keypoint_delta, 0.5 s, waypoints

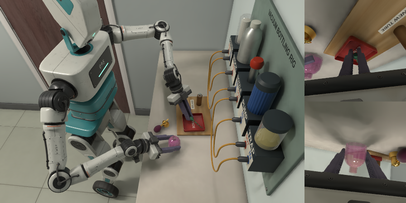R 38 982 601, 81 47 35, -40 0 92, 60. L 128 971 751, 36 85 -38, 73 0 68, 13. Base. Camera 1012, -6 74 67, 100 8 0

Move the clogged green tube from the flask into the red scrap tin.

R500500500494500513506500487 L499510500512499510490499490 B500500500
